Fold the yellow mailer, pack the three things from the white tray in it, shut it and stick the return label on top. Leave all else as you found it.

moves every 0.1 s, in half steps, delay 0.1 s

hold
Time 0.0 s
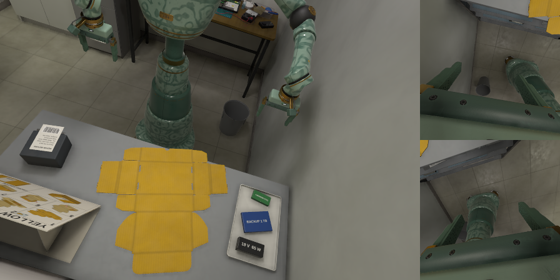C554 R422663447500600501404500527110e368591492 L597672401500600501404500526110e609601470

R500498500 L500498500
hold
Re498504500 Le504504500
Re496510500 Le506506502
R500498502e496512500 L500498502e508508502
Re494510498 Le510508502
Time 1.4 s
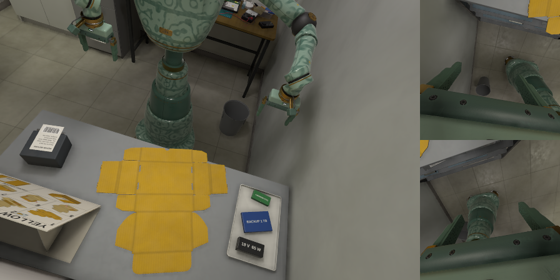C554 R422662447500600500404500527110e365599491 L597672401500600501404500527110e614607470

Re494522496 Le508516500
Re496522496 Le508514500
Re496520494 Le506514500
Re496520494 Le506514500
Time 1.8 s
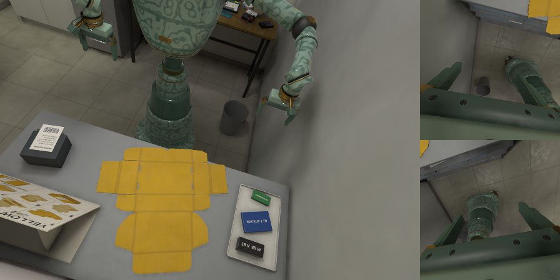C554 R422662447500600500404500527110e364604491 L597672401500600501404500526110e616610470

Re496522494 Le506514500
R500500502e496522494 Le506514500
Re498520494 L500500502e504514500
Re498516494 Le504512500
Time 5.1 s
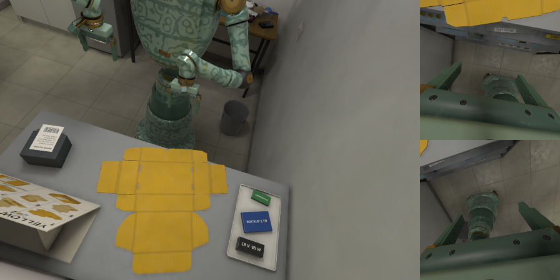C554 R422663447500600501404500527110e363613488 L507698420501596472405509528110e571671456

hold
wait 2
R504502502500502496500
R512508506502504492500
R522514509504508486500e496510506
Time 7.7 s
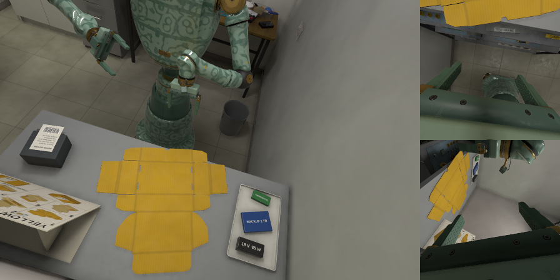C554 R441659434568513428542412524110e355639526 L507698420501596472405509528110e571671456

R400580502559568457500
R406578514553564465500
R417574526545558471500
R429568532537552477500
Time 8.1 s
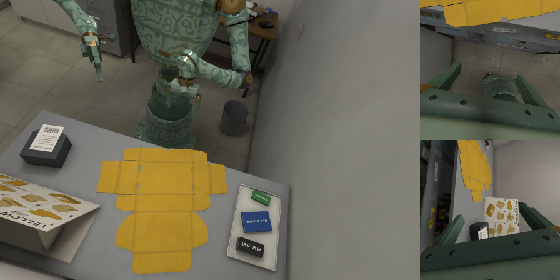C554 R420675434535533412509406469110e355638534 L507698420501596472405509528110e571671456

R441558533532544481500
R455544531526534487500
R467532525518524492500
R480520516510516496500
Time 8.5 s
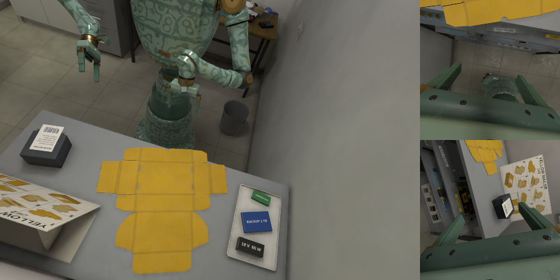C554 R408688441512550414483416448110e355636538 L507698420501596472405509528110e571671456

R490510508506508498500
hold
hold
hold
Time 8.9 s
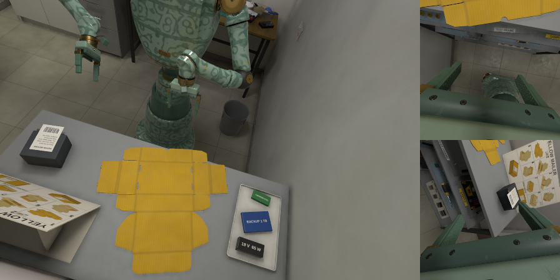C554 R405691443508554416477419445110e355636539 L507698420501596472405509528110e571671456

R500498498
R500496490498506496500
R497494476498516490500
R495492462498528484500
R493490452496538478500e525564473
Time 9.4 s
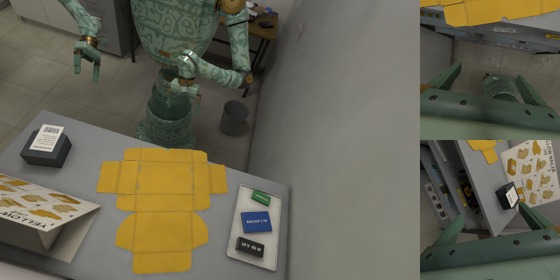C554 R405690440505553416471420448110e355638537 L507698420501596472405509528110e571671456

R493490448495546470500e537578469
R491492448499552464500e549586465
R491494454501558458500e561590459
R493502464505562454500e573592456
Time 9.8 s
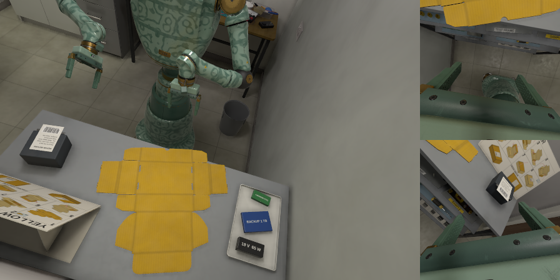C554 R403688429489553416441428463110e363654531 L507698420501596472405509528110e571671456

R495508474509564452500e583588456
R502516488513562450500e591580458
R508522500517558452500e595570464
R514526508519550454500e595558468
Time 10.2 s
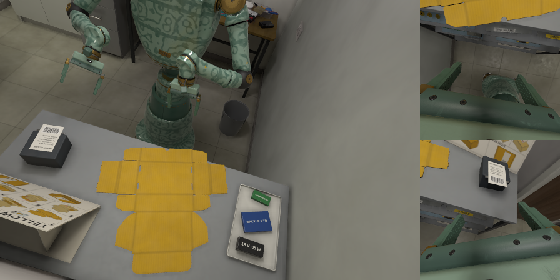C554 R402690424473565429410456494110e379672522 L507698420501596472405509528110e571671456

R518526514519542460500e587546472
R522526517517534466500e577536476
R520520516515528474500
R516514512512518482500
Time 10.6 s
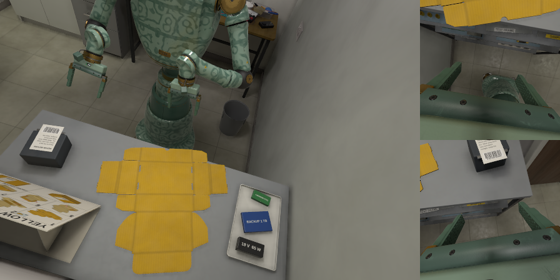C554 R405695426475580445403482518110e397682516 L507698420501596472405509528110e571671456

R510508508508510490500
hold
hold
hold
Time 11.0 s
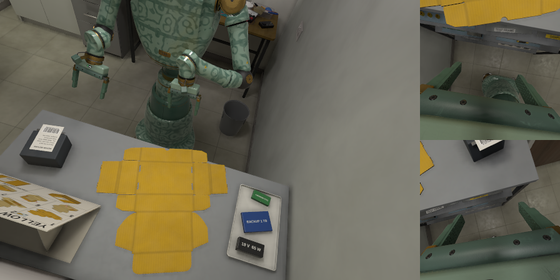C554 R408698428478586454405491529110e404684514 L507698420501596472405509528110e571671456

B501500501
B504500504
B507501507
B511502511
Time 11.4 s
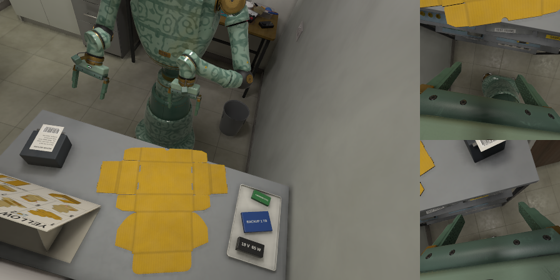C554 R409697426479586454404491528110e404684513 L508698420501596472404509528110e571671455

B516502516
B520502520
B522503522
L500500500 B525504525
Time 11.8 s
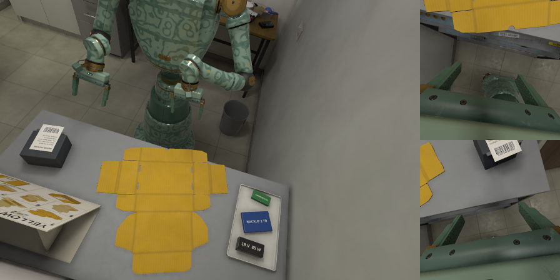C554 R412697415481586453403491523110e404684503 L512698413502596472403509523110e573671453

B528504528
B530504530
B531504531
B531504531
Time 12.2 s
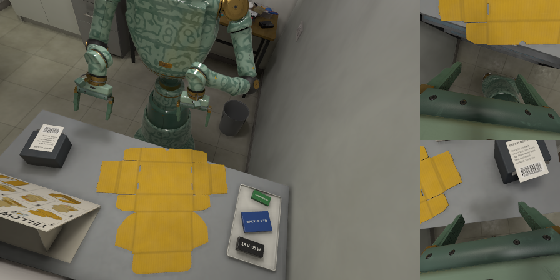C554 R419697400484586452402491516110e404684485 L519698405504596473402509516110e578671448

B532505532
B532505532
B532504532
B530504530
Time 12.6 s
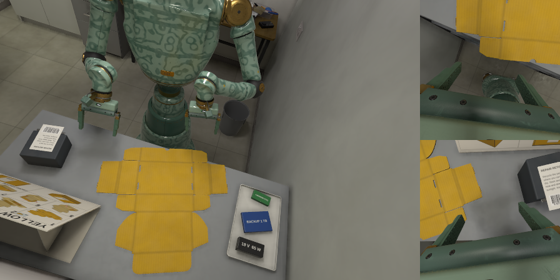C554 R430697380489586451401491507110e407684464 L528698395507596473401509507110e583671443

B528504529
B526504526
B524503524
B521503521
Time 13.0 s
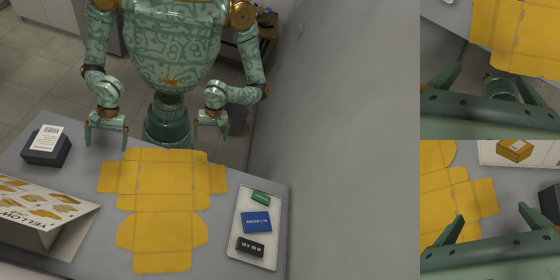C554 R442697362493586450400491498110e411684445 L539698385509596474400509497110e588671439

B517502517
B514502513
B510501510
B506501506
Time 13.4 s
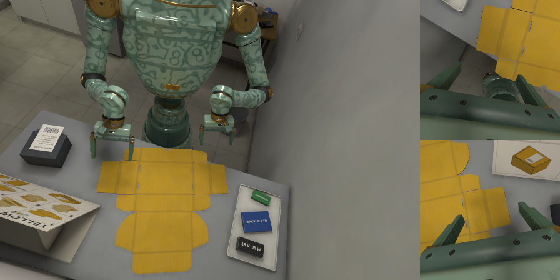C554 R449698352496586450401491493110e415684433 L544698381511596474401509493110e591671437

hold
hold
hold
hold
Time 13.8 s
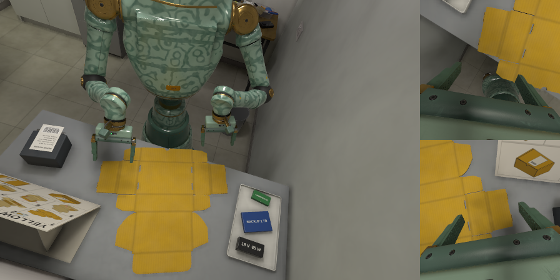C554 R450697351496586450401491492110e415684431 L545698381511596475401509492110e592671436

hold
R497504524508500500469 L498502500500500500469
R493508548516502502460 L498506500500502500460
R493510558520504502460 L496508500500502500460
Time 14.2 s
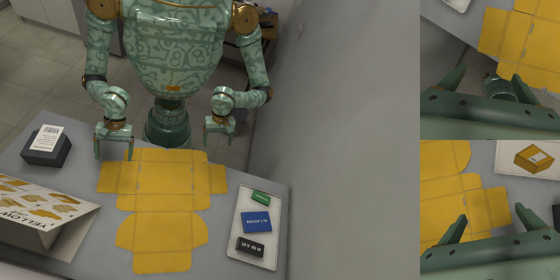C554 R450698355496588453401491492082e416684432 L545698380511596475401509492076e592672437

R493510558520502502460 L496508498500502500460
R493518558520502502460 L496514498500500500467
R493528558520504502469 L496524498500500500470
R495552550518504502500e497506536 L498548500
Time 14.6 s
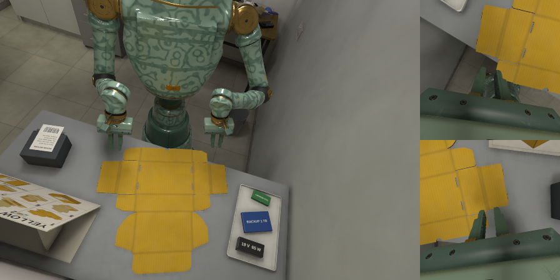C554 R449700365495593464401492492017e423688439 L544701380511596475401509493018e591673437

R497574538514502502500e461500529 L498572500500502500500
R494582520508500502500e444494519 L498580500
R496574506e452492511 L500574500
R500544500e472494505 L502544500
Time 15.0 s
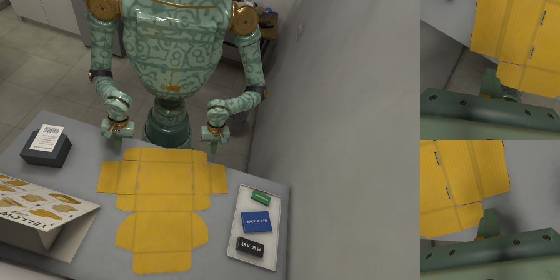C554 R447716373493596474401491493000e418688445 L544716380510596475401509494000e589676443

L502516500
hold
hold
hold
hold
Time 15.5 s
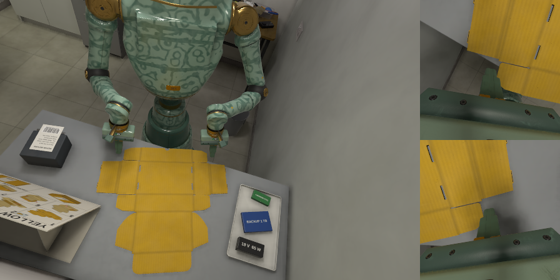C554 R448720373493596474401491493000e414687446 L544720380510596475401509494000e589677444

R500514500 L500514500
R500530500 L500530500
R500530500 L500530500
R500520500 L500522500
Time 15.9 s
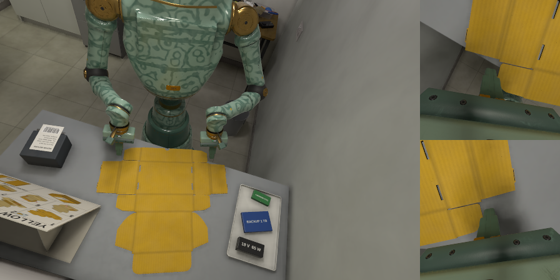C554 R448723373493596474401491493000e413687446 L544723380510596475401509494000e589677445

R500510500
L500504502
R500506500
hold
R502506500 L498498500
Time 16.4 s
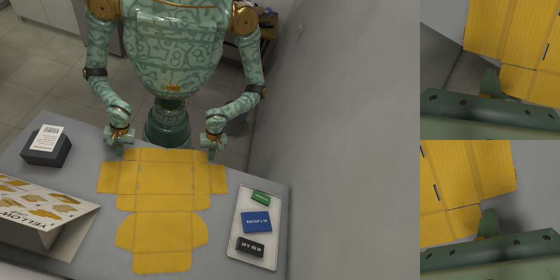C554 R448725373493596473401491493000e412687446 L544726380510596475401509494000e589677445

R510504502 L490500498
R518502502 L482500498
R522498501 L484496498
R516494502 L492492498
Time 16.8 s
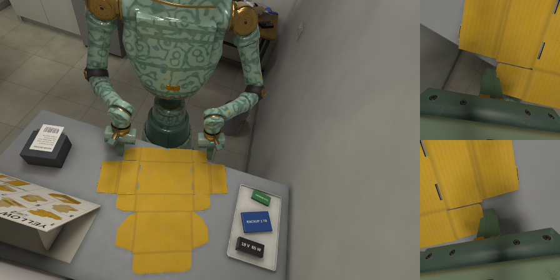C554 R449725373493596474401491493000e413687446 L542726380510596475401509494000e588678445

R510484502 L494482500500500502500
R510472502 L490472500
R516464502 L484466500
R520464502 L480464500
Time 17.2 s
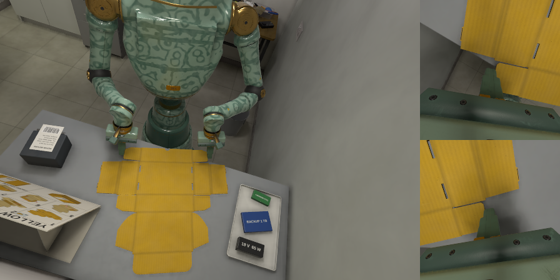C554 R450721373492596474401490493000e416688446 L541722379511596475401510493000e587678444

R522466501 L478466501
R520474502e524502493 L480474500
R498488500e498498498 L502490500
R476506499500500496500e468496503 L524506501500500504500
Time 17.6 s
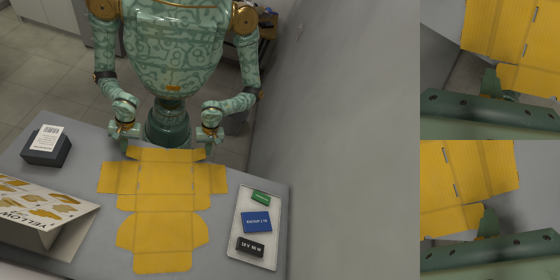C554 R453715373492596474401490493000e422689445 L538716379511596475401509493000e584679442

R468538497500500488500e440490511 L532536503500500510500
R476562499502500482500e432488518 L524558503498500518500
R490550500500500486500 L508546500498500514500
R506520502 L494520500
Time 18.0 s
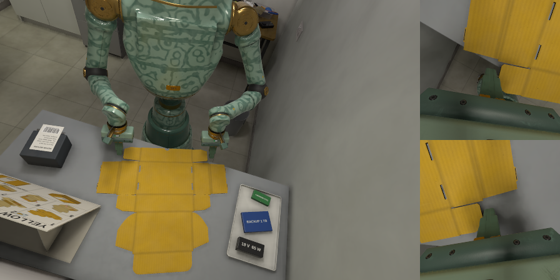C554 R448724373500597475400499493000e412687447 L544724380503597475400501493000e590677446

R516500502500500498500 L486500500500500502500
R518492502502500496500 L484490500498500504500
R520480502502500486500 L480478498498500514500
R522468501501500474500 L476468499499500526500
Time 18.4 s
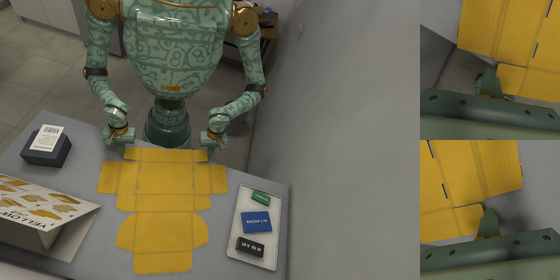C554 R450724373502597475400501493000e412687447 L541724380501597474400499493000e590677447

R536462503503498466500 L462462499499502536500
R550462505503498462500 L450462497499502538500
R564470505505500462500 L436472497501500538500
R564482503503500468500 L434482496501500532500
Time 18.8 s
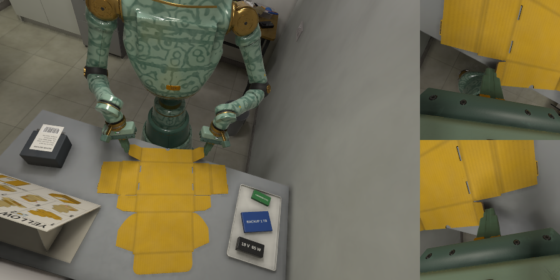C554 R457717374524594477403523493000e412687447 L535717379479594473403477494000e593676448

R562494505502500480500 L438494495500500520500
R556508505 L444506497
R546518503 L456518499
R532520501 L468522499
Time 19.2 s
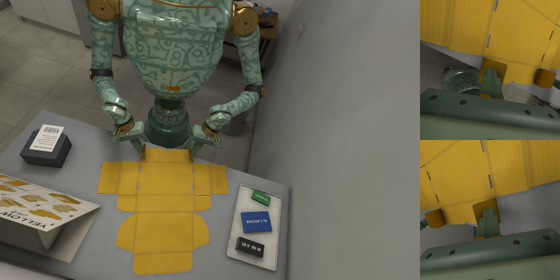C554 R471716375538590478407537494000e418688447 L521716378465590474407463494000e587679447

R518516502 L480516500
R508504502 L492504500
R490470500500498506500 L508470502500500494500
R476438495498500512500 L526438495500500488500
